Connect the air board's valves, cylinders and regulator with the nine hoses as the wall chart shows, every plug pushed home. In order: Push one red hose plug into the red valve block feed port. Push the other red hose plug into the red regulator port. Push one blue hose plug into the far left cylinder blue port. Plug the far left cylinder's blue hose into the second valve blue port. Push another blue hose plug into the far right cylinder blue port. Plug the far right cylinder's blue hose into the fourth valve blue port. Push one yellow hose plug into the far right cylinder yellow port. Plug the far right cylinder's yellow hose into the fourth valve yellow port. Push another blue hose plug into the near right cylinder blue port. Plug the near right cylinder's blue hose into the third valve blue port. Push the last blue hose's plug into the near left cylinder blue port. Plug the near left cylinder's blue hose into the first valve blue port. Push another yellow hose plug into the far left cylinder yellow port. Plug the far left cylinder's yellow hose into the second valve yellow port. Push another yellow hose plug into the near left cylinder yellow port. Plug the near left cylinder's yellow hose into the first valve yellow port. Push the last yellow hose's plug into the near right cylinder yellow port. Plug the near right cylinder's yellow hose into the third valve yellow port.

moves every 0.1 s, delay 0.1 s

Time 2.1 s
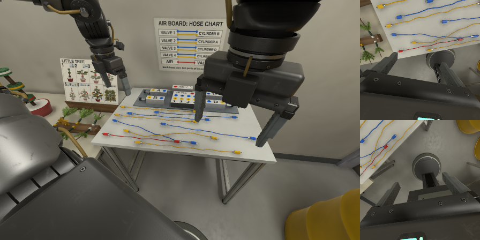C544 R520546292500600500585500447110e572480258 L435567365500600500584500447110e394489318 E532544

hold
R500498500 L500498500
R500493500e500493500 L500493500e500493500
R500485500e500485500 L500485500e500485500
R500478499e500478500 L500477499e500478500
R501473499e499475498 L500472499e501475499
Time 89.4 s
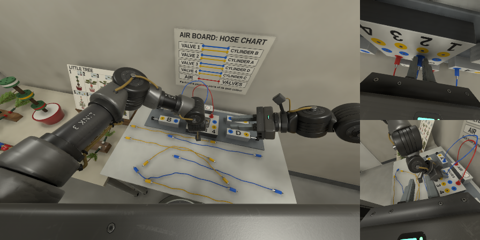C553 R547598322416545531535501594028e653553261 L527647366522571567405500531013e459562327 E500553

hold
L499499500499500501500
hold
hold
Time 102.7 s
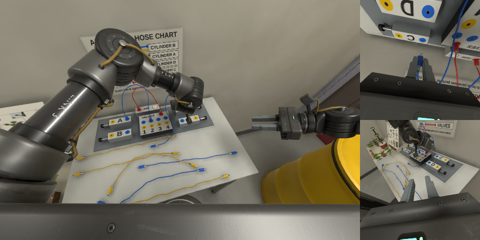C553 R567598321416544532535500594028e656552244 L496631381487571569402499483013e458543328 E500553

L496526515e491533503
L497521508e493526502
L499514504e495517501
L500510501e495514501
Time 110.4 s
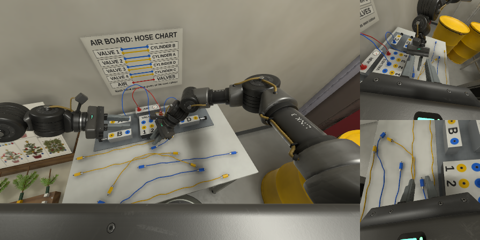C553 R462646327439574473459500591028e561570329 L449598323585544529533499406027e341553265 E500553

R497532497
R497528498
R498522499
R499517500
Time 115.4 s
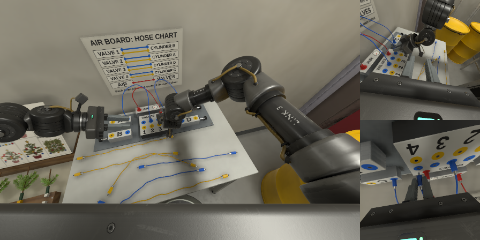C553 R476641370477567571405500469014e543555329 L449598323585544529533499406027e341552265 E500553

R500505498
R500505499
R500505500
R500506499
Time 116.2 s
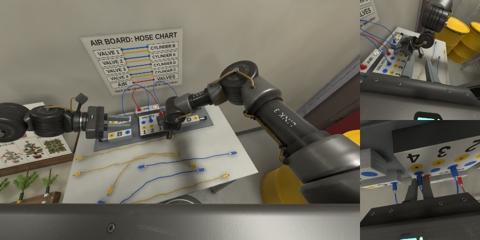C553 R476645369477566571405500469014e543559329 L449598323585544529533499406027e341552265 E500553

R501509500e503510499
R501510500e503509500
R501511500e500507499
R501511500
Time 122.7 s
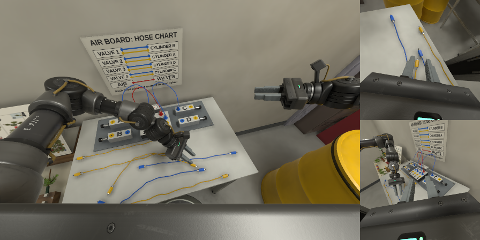C553 R566576339410528534535501594028e655553255 L512643302565571472461500408027e409570328 E500553

L504531499
L504531498500498500500e506523495
L503528499e506518496
L502522499
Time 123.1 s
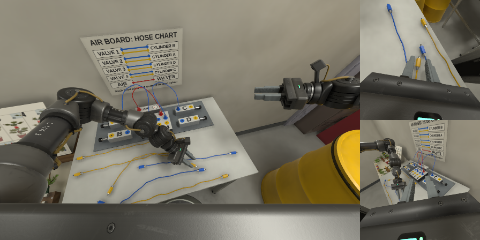C553 R566576339410528534535501594028e655553255 L514654302566571474463500407027e411579326 E500553

L501517499
L501510500
L500506500
hold
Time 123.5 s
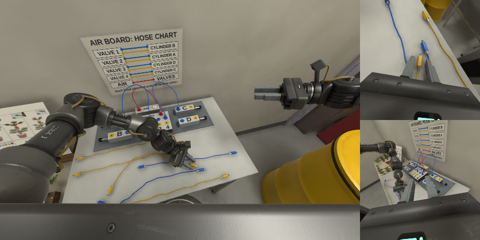C553 R565576339410528534535501594028e655553255 L514659301566571474463500407027e412582325 E500553

L499501500500500500472
hold
L500500500
hold
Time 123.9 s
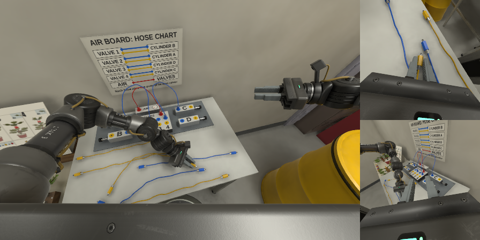C553 R566576339410528534535501594028e655553255 L514660301566571474463500407013e412583325 E500553

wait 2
L501489499
L504478499
L514465502503502499500
L526461504506506497500e521471513
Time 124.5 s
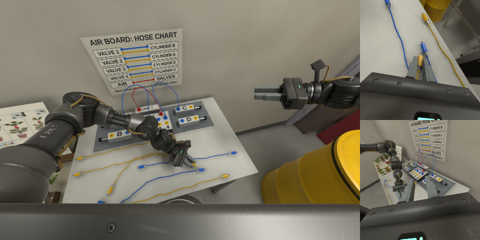C553 R566576339410528534535501594028e655553255 L515654301566571474463500407013e413578326 E500553

L544463510514513493500
L558471515523518489500
R501500500 L564482518531519486500
L562488521537515484500e542502501
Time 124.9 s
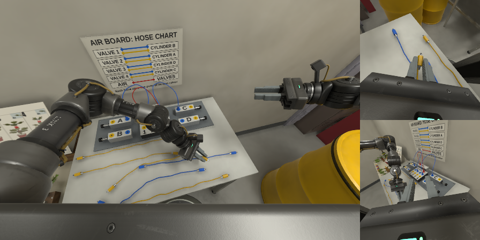C553 R565576339410528534535501594028e655552255 L533642305569569477448524418013e429571330 E500553

L557490528541509484500e537506498
L548488536544504487500e532505497
L527483545546500493500e520493500
L503478551546498499500e507483503
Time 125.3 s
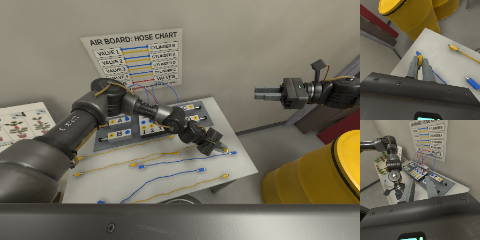C553 R566576339410528534535500594028e655553255 L554637317580560503448571452013e442571330 E500553

L479476552546497507500e496471506
L464476547545497513500e495463506
L455478543542496520500
L452481540537496526500
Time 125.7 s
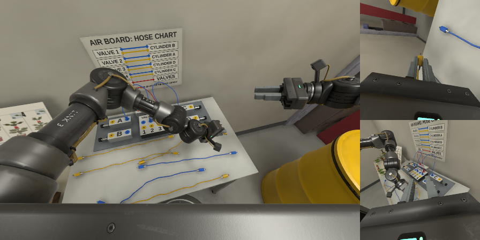C553 R566576339410528534535501594028e655552255 L546628335574554540441581498013e441557332 E500553

L452483541533496533500
L453485544528496537500e529458495
L454488550521495541500e538462491
L454493557513493542500e539471490
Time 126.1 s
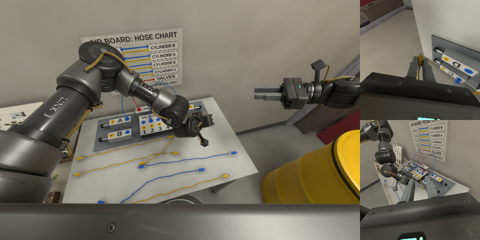C553 R566576339410528534535501594028e655552255 L529622351548557567414545524013e450541330 E500553

L463503563503488536500
L473513567496484527500e526512494
L484524563493484515500e522530498
L491532554494487506500e514541499
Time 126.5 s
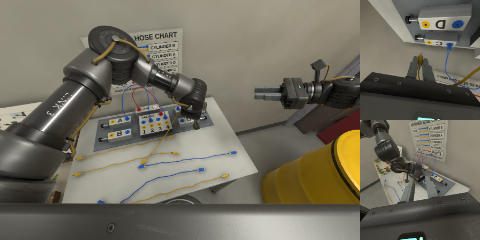C553 R566576339410528534535500594028e654552256 L517624375510568573401503511013e460543328 E500553

L496534541e507541499
L497531527499497500500e503537498
L498525515e500527499
L498520507e498522499
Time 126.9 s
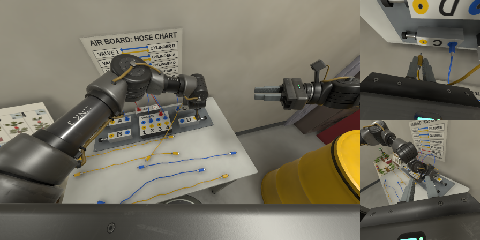C553 R566576339410528534535501594028e655553255 L516636390501571570400500502013e463556327 E500553

L498514504e498516499
L499510502
hold
hold
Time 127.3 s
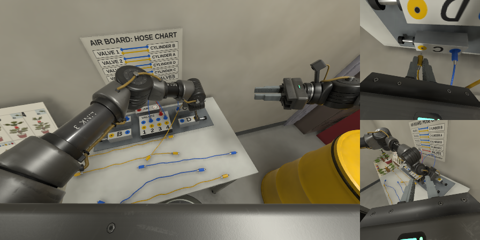C553 R566576339410528534535501594028e655552255 L516641392501571571400500502013e462561327 E500553

hold
hold
L499502500
L499505501
L500507501
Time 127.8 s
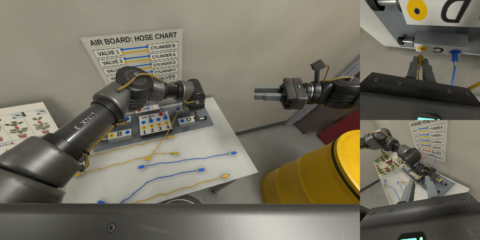C553 R566576339410528534535501594028e655553255 L516641392502571571400500502013e462561327 E500553

L500506500
L500505499
L499505500
L500506500
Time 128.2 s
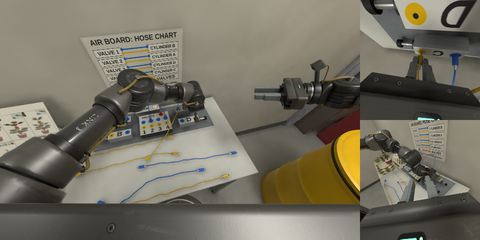C553 R566576339410528534535501594028e655553255 L516644392502571570400500502013e463563326 E500553

L500506500
L500507500
L500508500
L500509500
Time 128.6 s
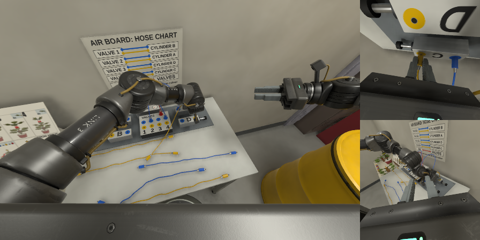C553 R566576339410528534535500594028e655553256 L516645392501570571400500502013e463564326 E500553

L500511500e498510499
L500512500e497512499
L500512500e497512499
L500501501499500500500e501499500
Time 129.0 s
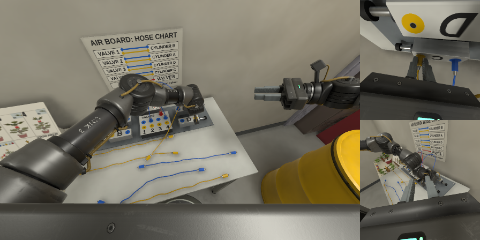C553 R566576339410528534535500594028e655553256 L516646392501570572400500502013e462567326 E500553

hold
hold
hold
hold
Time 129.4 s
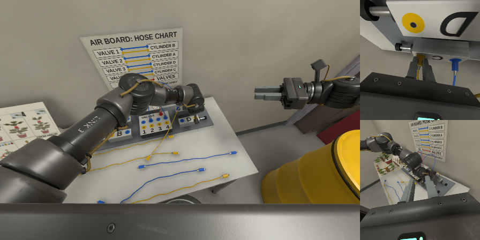C553 R566576339410528534535501594028e655552255 L516646392501570571400500502013e463566326 E500553

hold
L500500500499500500500
L500499500
hold
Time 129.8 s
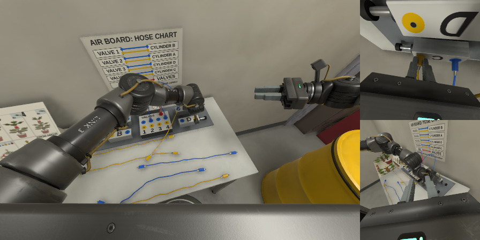C553 R566576339410528534535501594028e655552255 L516646392501571571400500502013e463565326 E500553

L500498500
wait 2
L500498500500500500515
L500498500501500500511
hold
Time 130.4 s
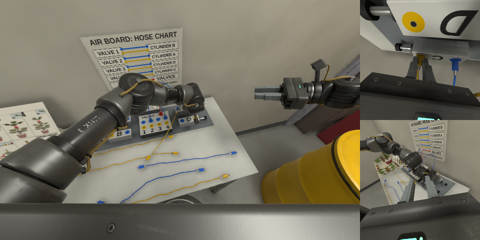C553 R566576339410528534535501594028e655552255 L516646392501571570400500502022e463565326 E500553

L500500499
L499496496
L499487489
L500475477500501500500
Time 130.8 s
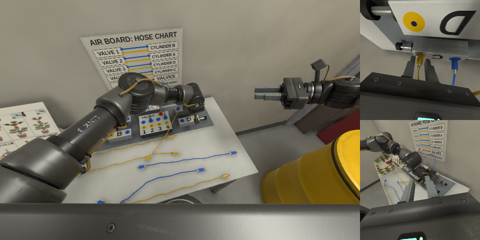C553 R566576339410528534535501594028e655552255 L516644390501570571400500502024e462564326 E500553

L500466465501503500500
L501460453503509499500
L503457444507518499500
L501457440510524495500e460478509
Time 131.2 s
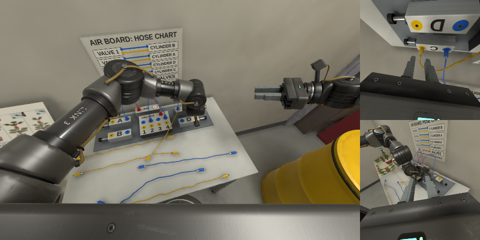C553 R566576339410528534535501594028e654552255 L516629374511567573401501514024e454554330 E500553

R499500500 L496457438510526488500e442486509
R494503499 L487460444505519477503e420499507
R484507498 L477465456495508466500e398514498
R471513495500497499500 L471470470486499459500e382544482
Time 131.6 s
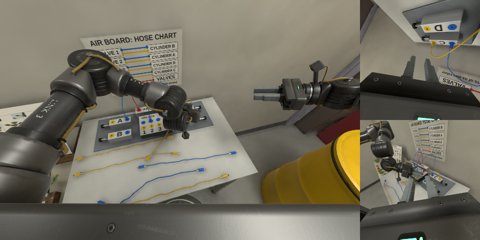C553 R563578339410528534535500594028e654553256 L512615353545554571411524537027e426553333 E500553

R458519492499494498500 L468472479479495457500e383557468
R447524489499488496500 L467472485475495458500e397550458
R438530485498482493500 L468473488472496459500e414530455
R435533483499476491500 L468475490470497461500
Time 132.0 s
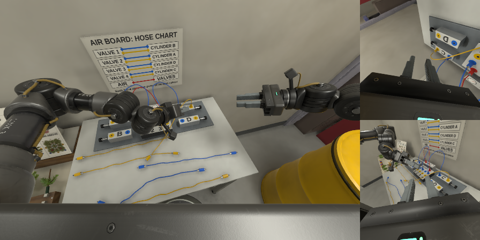C553 R545586335408533520521500598028e650557271 L500604346567544559437576515027e388569320 E500553

R433534482499472489500 L467477491466498463500
R433534482500470488500 L465478492463499465500
R433534482501470488500e438500575 L464479493461500468500
R434534482503470489500e429496571 L464480494459498471500
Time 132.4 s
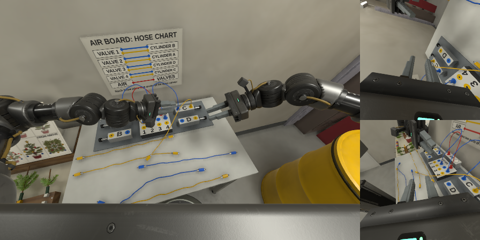C553 R519599328413546485483500599028e631560300 L488596343584534543477593472027e366568304 E500553

R435534482504470489500 L464481496457496474500
R436533483505470489500 L464482496456493477500
R436533483506470490500 L464482497456491480500
R437533484507471491500 L463482498455488482500e477482470
